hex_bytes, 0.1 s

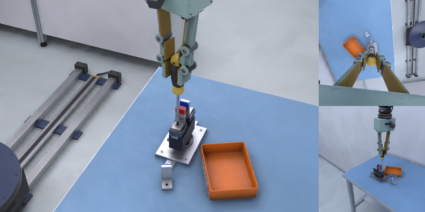R 31 616 838, 1 100 1, -75 0 66, 30. Camera 881, -1 65 76, 100 1 0

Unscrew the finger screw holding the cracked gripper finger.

7FB7F48007FA805609FFE
